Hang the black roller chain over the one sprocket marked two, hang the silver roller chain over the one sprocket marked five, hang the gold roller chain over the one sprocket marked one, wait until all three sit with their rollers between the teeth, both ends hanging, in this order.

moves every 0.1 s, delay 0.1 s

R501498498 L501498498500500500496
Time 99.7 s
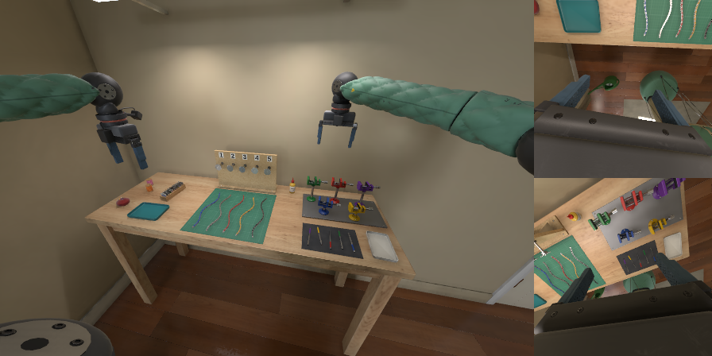C529 R569559429500600500592500462110e626522316 L388561383500600500592500462110e320515276

L507502500
L516508504500499500489
R500499499 L528517509500497500500
L538523514500496500492
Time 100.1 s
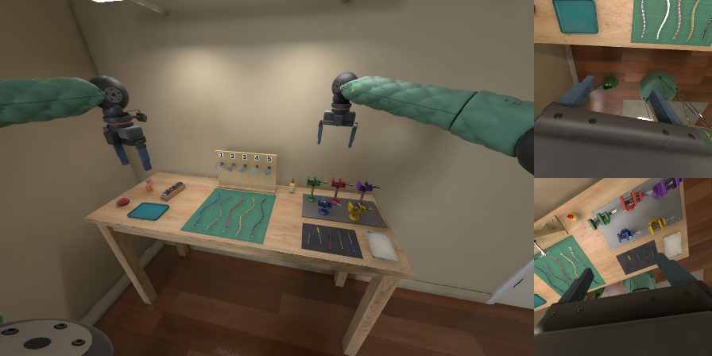C529 R569559429500600500592500462110e626522317 L392564385500600500593500463098e320516280

L540525514500496500500
L534521512501497500500
L529516509501497500500
L526514506501498500492
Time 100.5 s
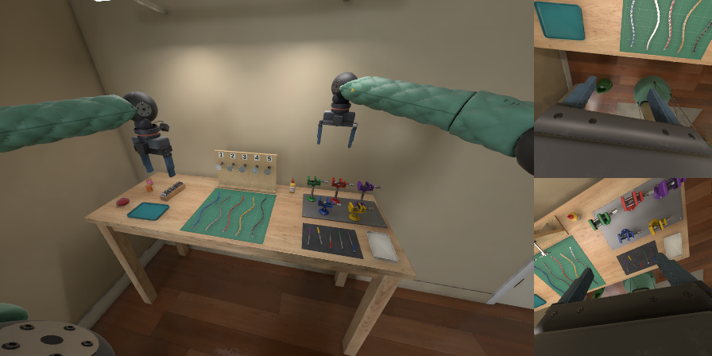C529 R568560429500600500592500462110e626522316 L407574390500600500595500468090e321529296

L520512504500498500500
L514508503e514594542
L511508503500498499500e517587536
L512508502e519564530
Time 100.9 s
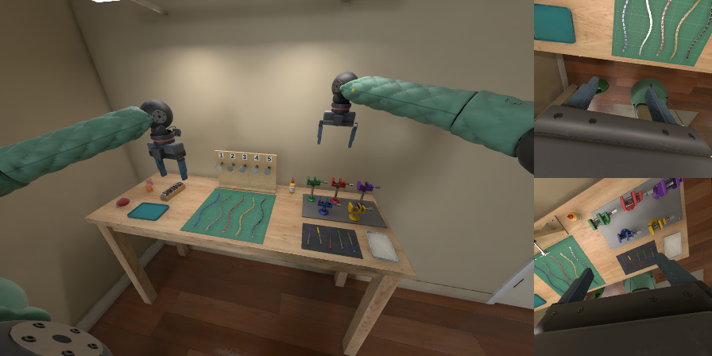C529 R568560429500600500592500462110e626523316 L415579394500600500595500470082e324555311

L512508501
R501497497 L513505501500499501500
L513505502
L519511506500498500493
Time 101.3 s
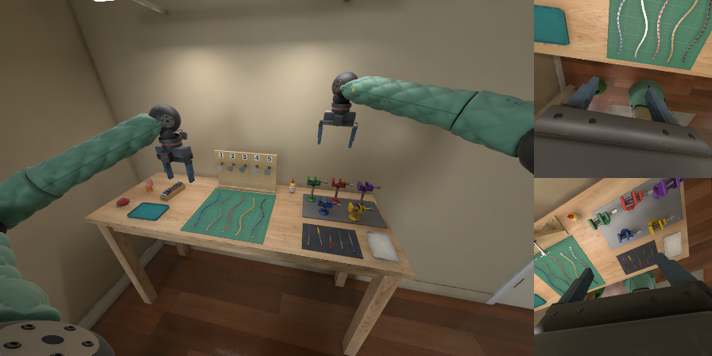C529 R568559428500600500592500462110e626522316 L420582395500600500596500472082e329572319

R500499499 L531520512500497500500e528538532
L543527515500496500485e534531538
L549529517501496500500e533518537
R501498498 L549528516501495500477e529507533
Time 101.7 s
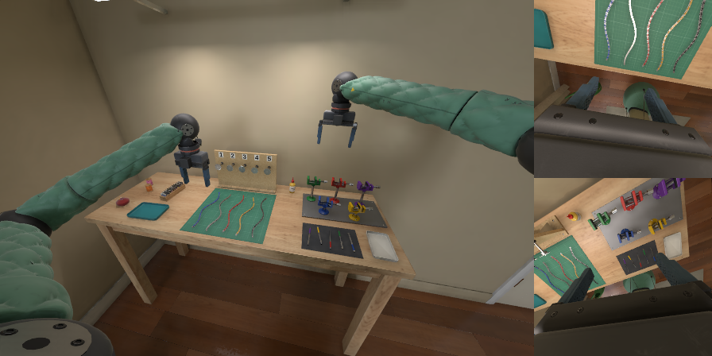C529 R568559429500600500592500462110e626522316 L434591401500600499597500476082e339584330

L546528515501495500500e528502531
L546528515501496499481e528499530
L547529517501496499500e532504531
L546529517500495499492e535512530
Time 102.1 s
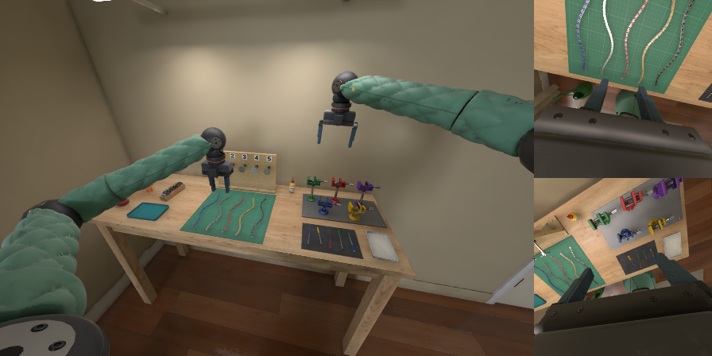C529 R568559428500600500592500462110e626522316 L453604408500600500598500482051e349585343

L547530517500495499500e538513530
L547529517501495500492e540514529
L546528517501495500500e541518526
L546529516501496499492
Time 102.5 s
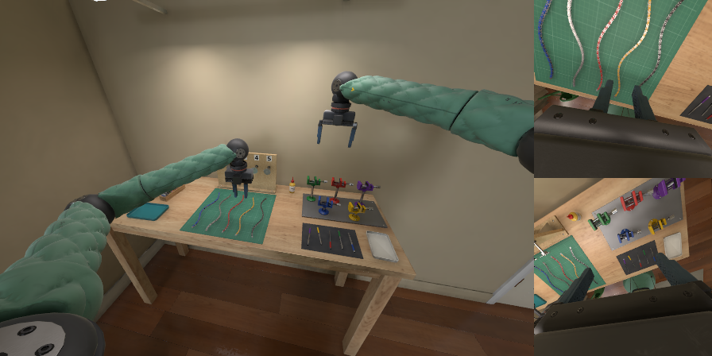C529 R568559428500600500592500462110e626522315 L473616415499600500599501489035e363588354

L546529516501496499500
L543526514501496500496
L534520511500496500500
L522513508
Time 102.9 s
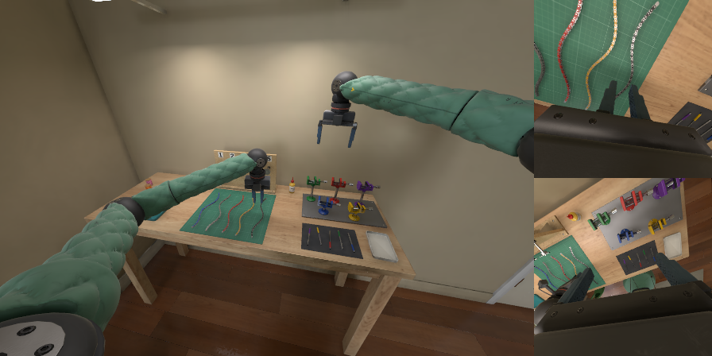C529 R568560428500600500592500462110e625522315 L490628422499600500600501495023e380597363

L510506503
hold
R500498498
hold
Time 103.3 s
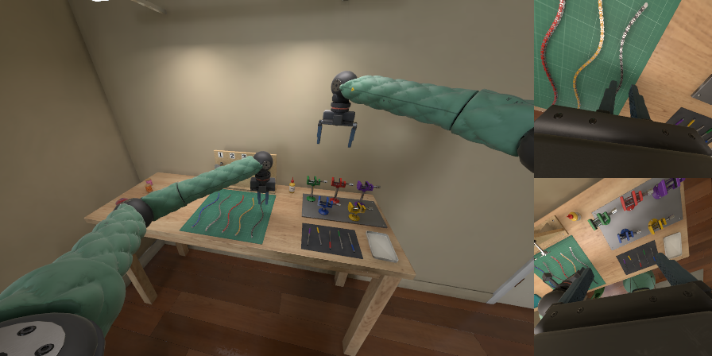C529 R568559428500600500592500462110e625522315 L494631423500600500600500496023e385599365

hold
hold
L500497498
R500498498
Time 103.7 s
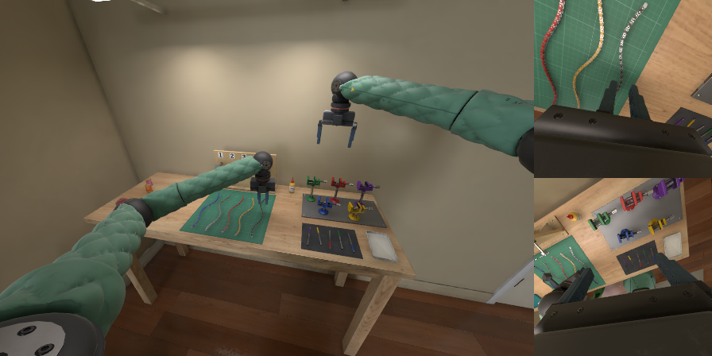C529 R568560428500600500592500462110e625522315 L494631423500600500600500496023e385599365

hold
hold
L501498499
L501499499
L501506495500499500500
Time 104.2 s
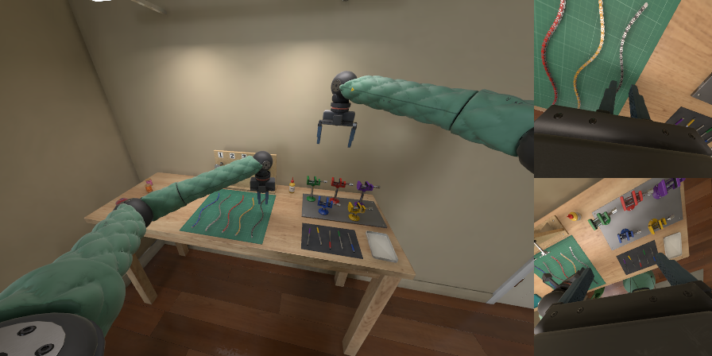C529 R568559428500600500592500462110e625522315 L494630423500600500600500496023e385599365

L500515491
L500520490501499500500
L500520491501498500500
L500520493
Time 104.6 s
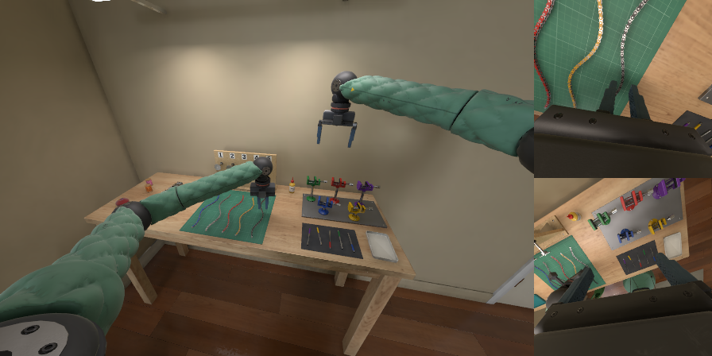C529 R568559428500600500592500462110e625522315 L494637421500600500600500498023e384602363

L500519496
L501514498
L501510498e504504501
hold
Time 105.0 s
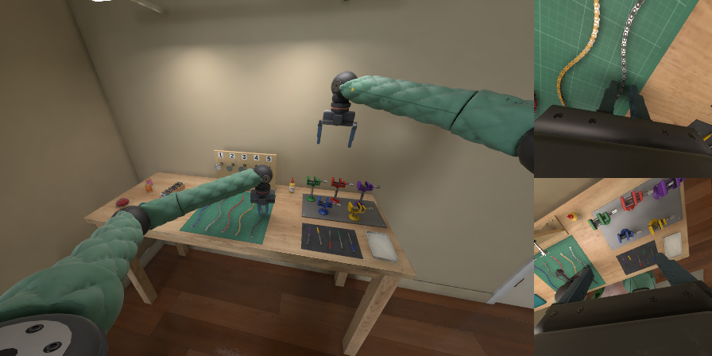C529 R568559428500600500592500462110e625522315 L494645419500600500600500499023e383605362

L500500499
hold
L500498499500500500477
hold
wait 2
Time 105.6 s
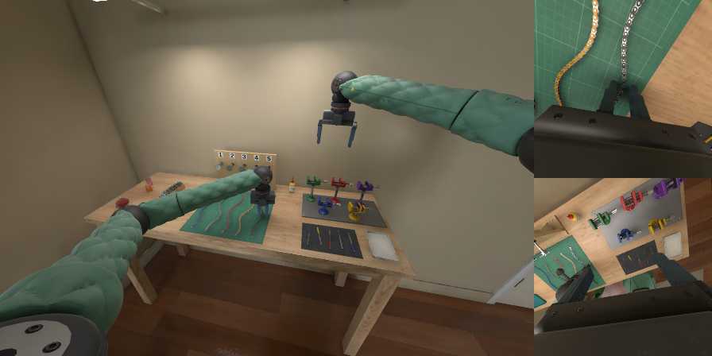C529 R568559428500600500592500462110e625522315 L494645420500600500600500499023e383604362

hold
hold
hold
hold
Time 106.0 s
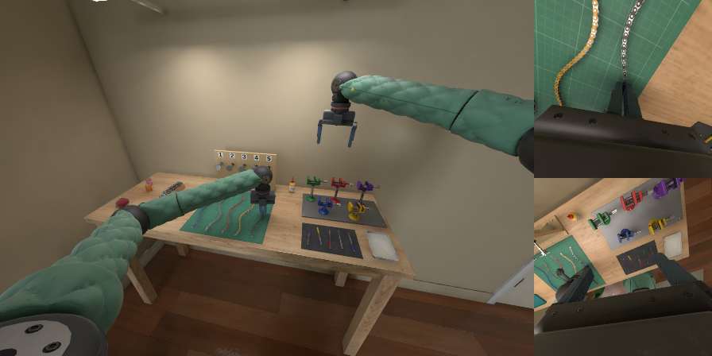C529 R568559428500600500592500462110e625522315 L494645420500600500600500499005e383604362

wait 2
L501492499
L501485499500501500500
L501476499500503500500
L500469498500505500500
L500459499500508500500
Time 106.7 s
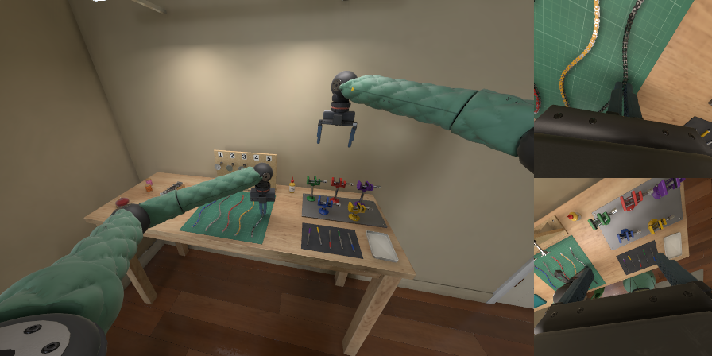C529 R568559428500600500592500462110e625522315 L494641419500600500600500497005e383603362

L500454499500510500500
L501449499500514500500e505472512
L501451498500516500500e502465512
L500449499500518500500e502460512
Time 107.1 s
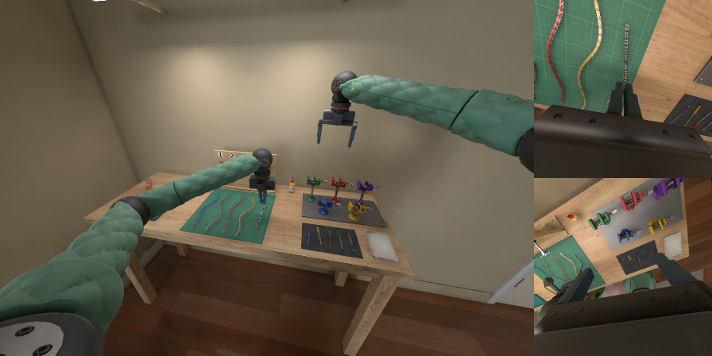C529 R568559428500600500592500462110e625522315 L494624419500600500599500483005e383595365

L499451499500518500500e503465510
L496456504500518500500e504472508
L491464509500517500500e501475505
L484472516500517500500e498474503
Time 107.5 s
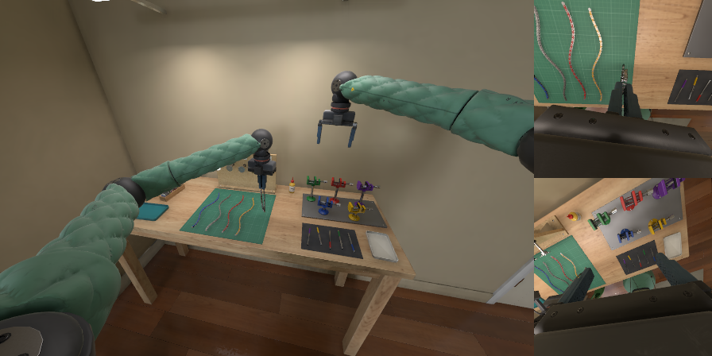C529 R568559428500600500592500462110e625522316 L494605420500600501591500458005e382580369

L479479521500517500500e495481500
L473487527500518500500e496490499
L468494532500518500500
L465497536501518501500
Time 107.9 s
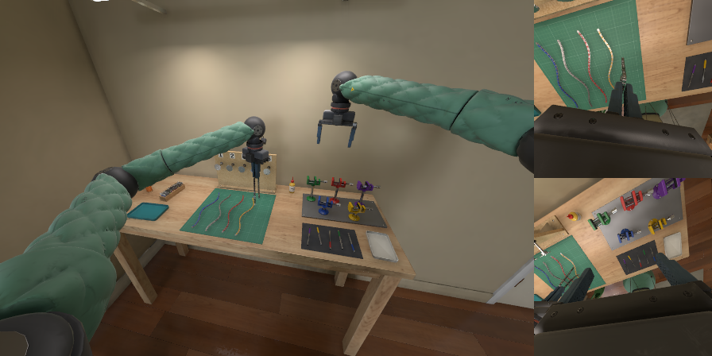C529 R568559428500600500592500462110e625522315 L485596429501600500578499437005e378571368

L467498535501517501500
L466497535501517500500
L466497535501517500500
L467496534501517500500e504496503
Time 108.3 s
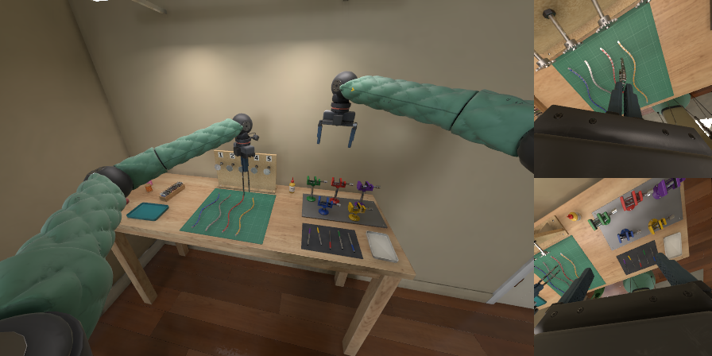C529 R568560428500600500592500462110e626522315 L471596444500600500560499420005e375570366

L471497531501516501500e506495504
L474497527501514501500
L476498524500512500500
L482497518500509500500
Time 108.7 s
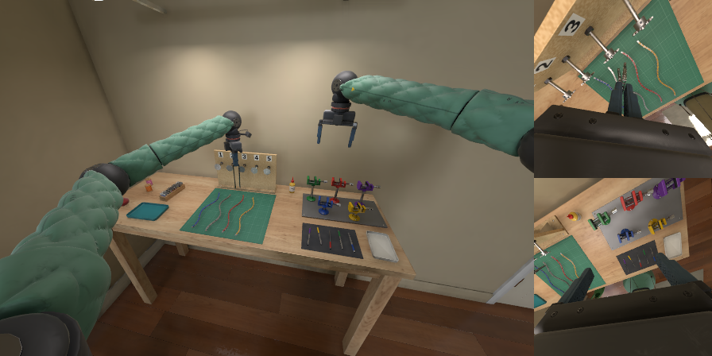C529 R568559428500600500592500462110e626522315 L458596458500600500540500408005e374567366

L487497512501507500500
L493497507501505501500
L495497504
L499498501500501500500
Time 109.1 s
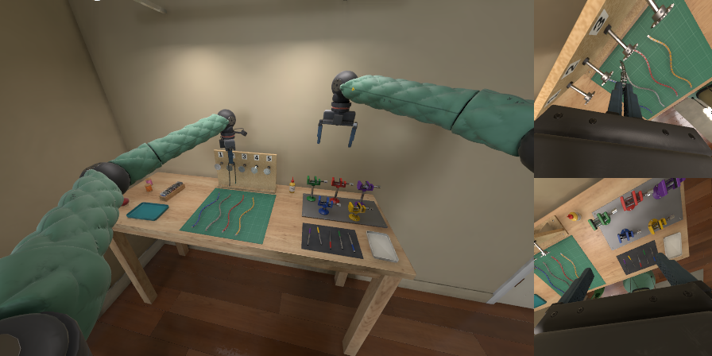C529 R568559428500600500592500462110e626522315 L452595464500600500529500404005e375567366

hold
hold
hold
hold
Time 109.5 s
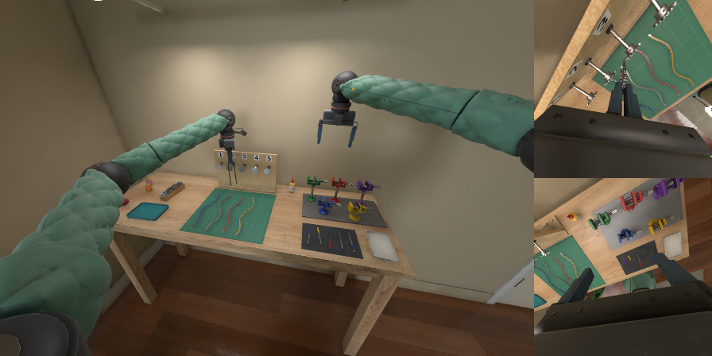C529 R568559428500600500592500462110e626522315 L451595465500600500528500404005e375567366

hold
L501497498
hold
L501497498
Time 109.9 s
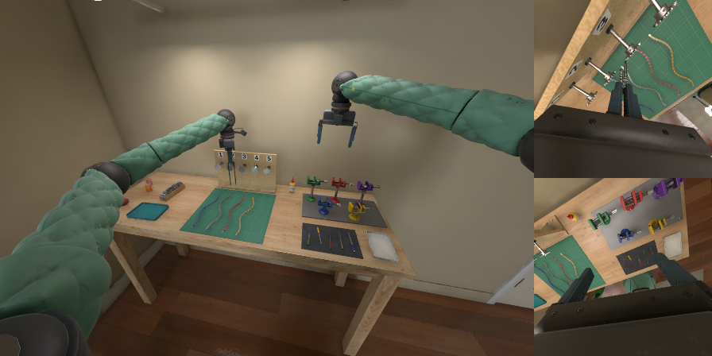C529 R568559428500600500592500462110e626522315 L451595465500600500529500404005e375567366

hold
hold
hold
hold
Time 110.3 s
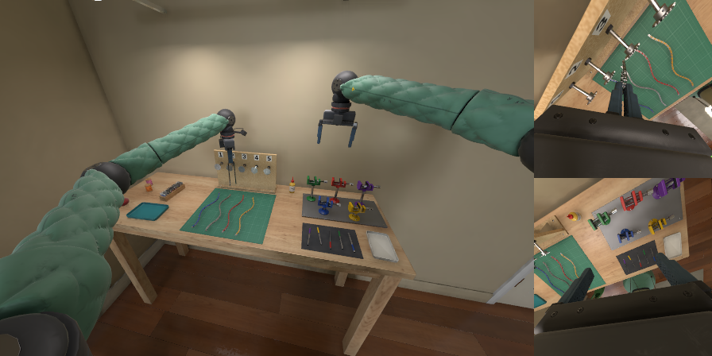C529 R568559428500600500592500462110e626522315 L452595464500600500529500404005e375567366

hold
hold
hold
hold
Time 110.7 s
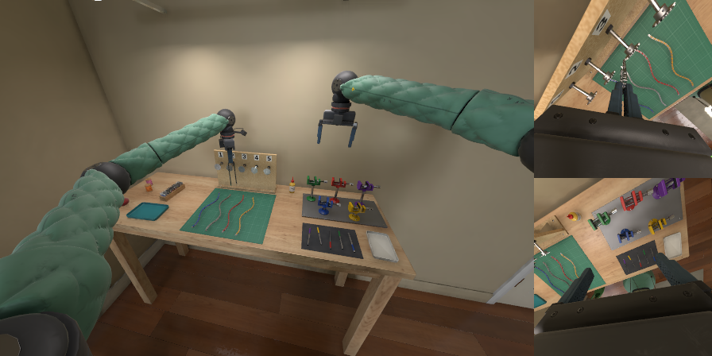C529 R568559428500600500592500462110e626522315 L452595464500600500529500404005e375567366

hold
hold
hold
hold
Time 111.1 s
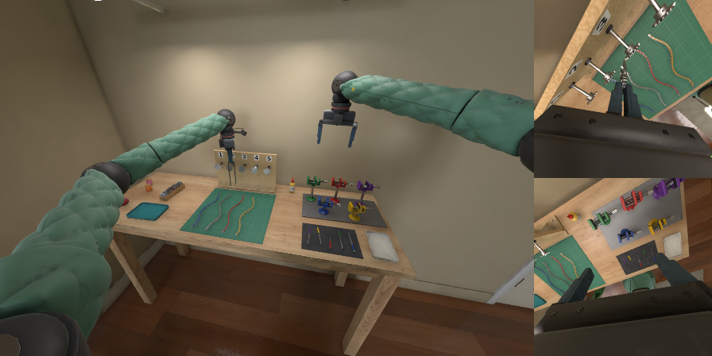C529 R568559428500600500592500462110e626522315 L452595464500600500529500404005e375567366

hold
hold
L500498501500503500500
L500498504500505501500
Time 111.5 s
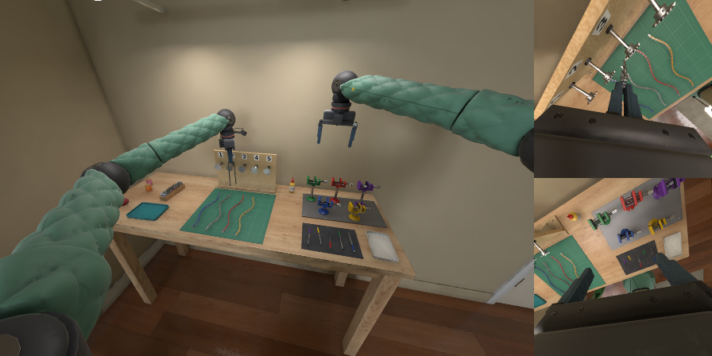C529 R568559428500600500592500462110e626522315 L452595464500600500529500404005e375567366

L499499505500506501500
L499499505501506500500
L498498506501506500500
L497498505500505500500
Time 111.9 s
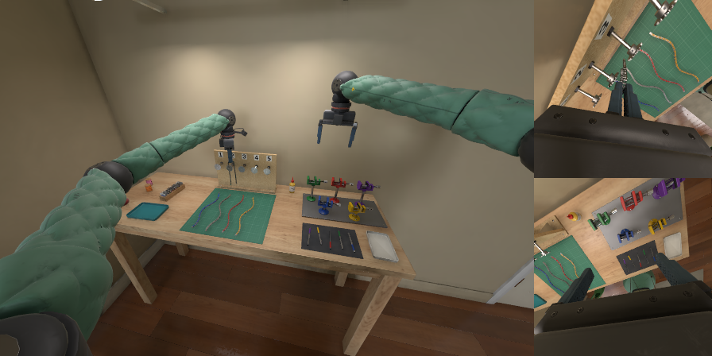C529 R568559428500600500592500462110e626522315 L451596467500600500521500402005e376566367

L496498503500504500500
L494498502
L492497501500502500500
L492497501500503500500
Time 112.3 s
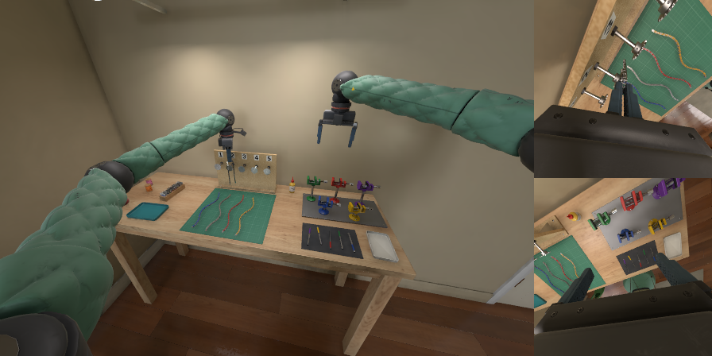C529 R568559428500600500592500462110e626522315 L449596469500600500515500401005e377566367

L493498501500507500500
L494498501500510500500
L495498501500513500500
L497498501501516500500
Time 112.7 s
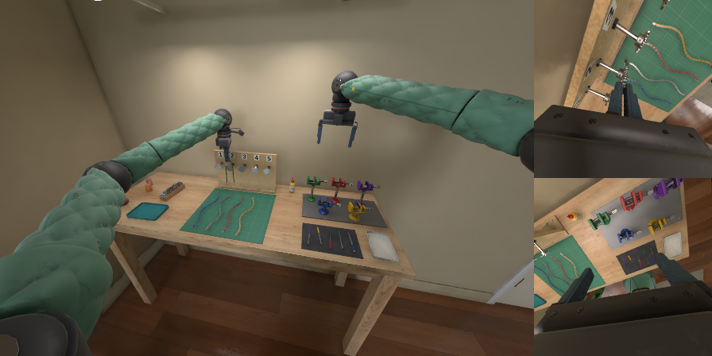C529 R568559428500600500592500462110e626522315 L446596470500600500506500400005e376566367

L499498501501517500500e509498506
L501498500500516500500
L503498499500510500500
L505500498
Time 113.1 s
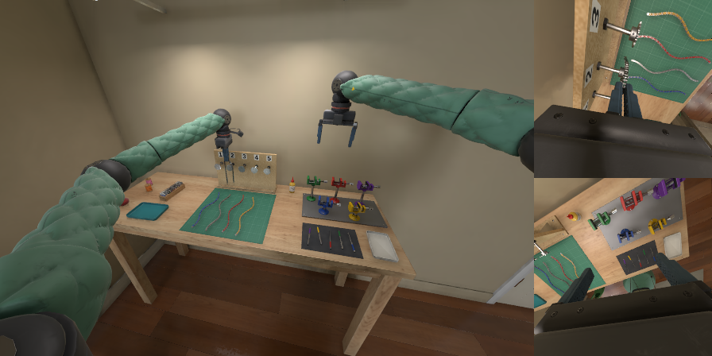C529 R568559428500600500592500462110e626522315 L445596471500600500483500401005e376565367

L505503498
L505505498
L505506498
L504507497
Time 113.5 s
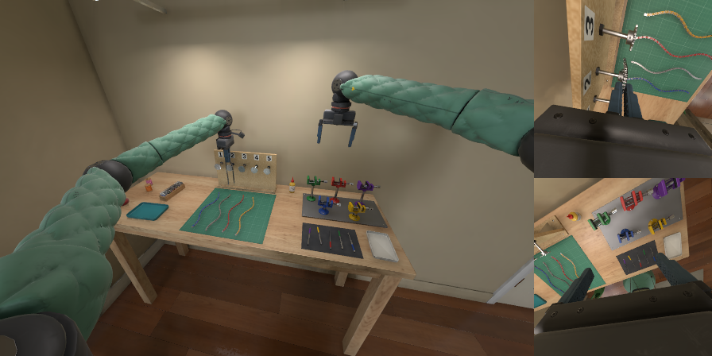C529 R568559428500600500592500462110e626522315 L447597471500600500480500402005e376565367

L502507498
L501506498
L501503498
hold
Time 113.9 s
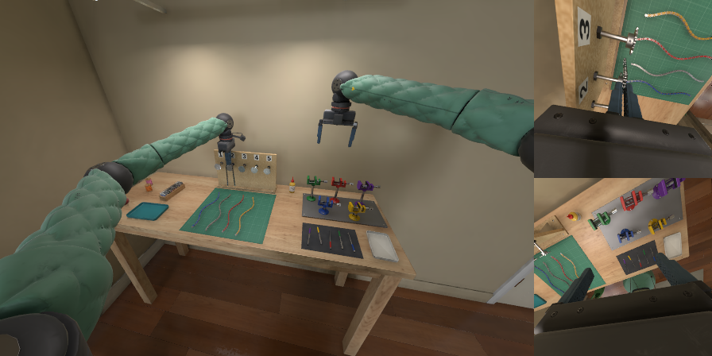C529 R568559428500600500592500462110e626522315 L448601471500600500480500402005e377567367

hold
hold
hold
hold
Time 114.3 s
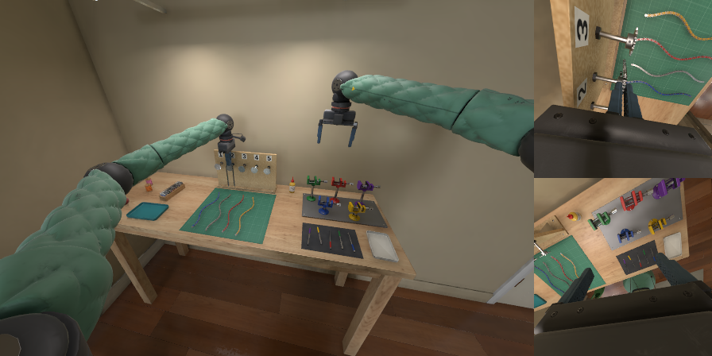C529 R568559428500600500592500462110e626522315 L448602471500600500480500402005e376567367

hold
hold
hold
hold
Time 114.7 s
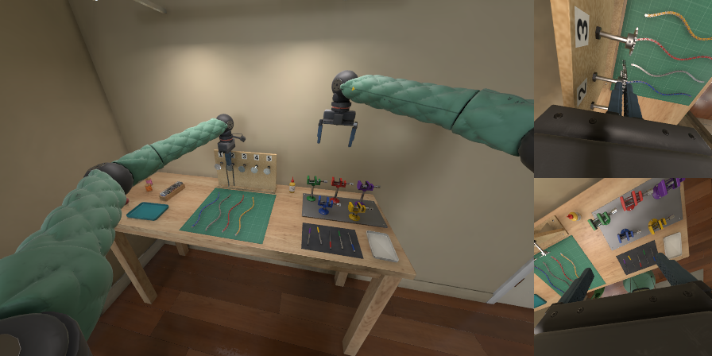C529 R568559428500600500592500462110e626522315 L448602471500600500480500402005e376567367

hold
hold
hold
hold
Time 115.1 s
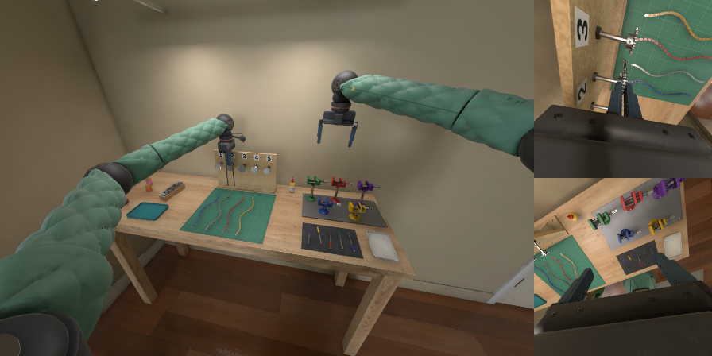C529 R568559428500600500592500462110e626522315 L448602471500600500480500402005e376567367

hold
hold
hold
hold
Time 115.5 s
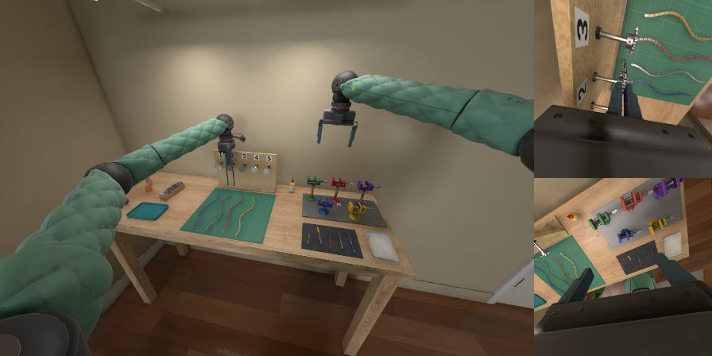C529 R568559428500600500592500462110e626522315 L448602471500600500480500402005e376567367

hold
L500498499500500500518
hold
hold
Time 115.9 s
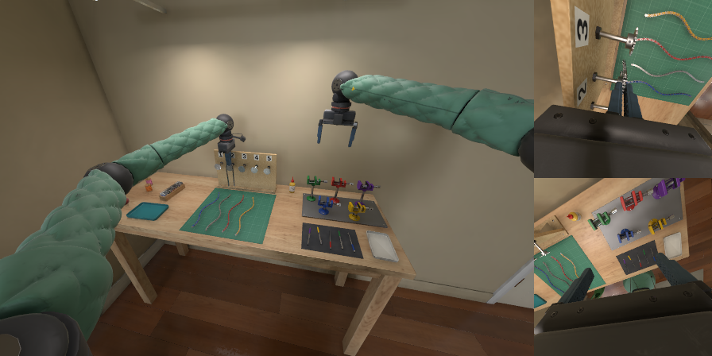C529 R568559428500600500592500462110e626522315 L448602471500600500480500402008e376567367

hold
hold
hold
hold
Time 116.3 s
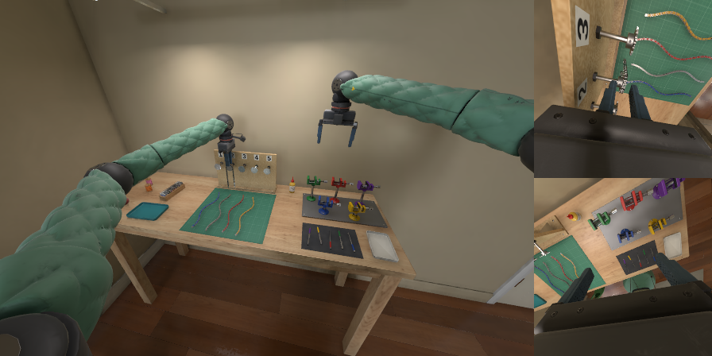C529 R568559428500600500592500462110e626522315 L448602471500600500480500402023e376567367

hold
L501495498
L501491498
L500487497
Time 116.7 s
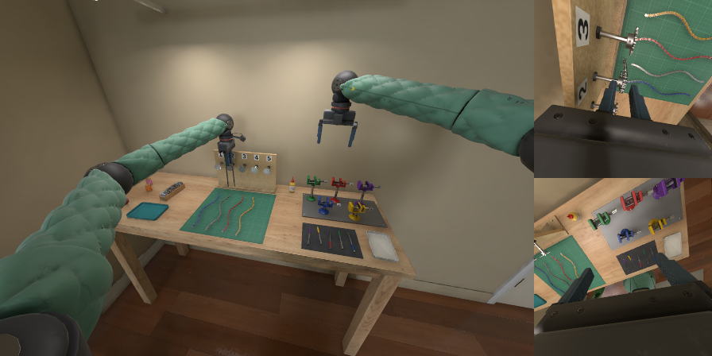C529 R568559428500600500592500462110e626522315 L448601471500600500480500402023e377567367

L500486495
L499489493500496500500
L499493490500492500500
L498496486500487500500
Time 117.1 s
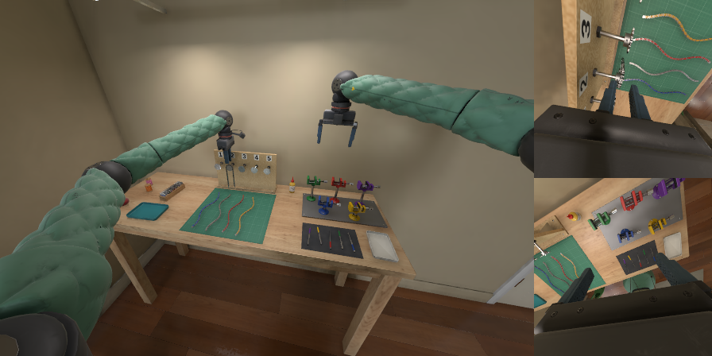C529 R568559428500600500592500462110e626522315 L447597469500600500484500401023e376566367

L497496483500483500500
L497497482500481500500
L497498483500480500500e495503496
L497500483500480500500e495503496
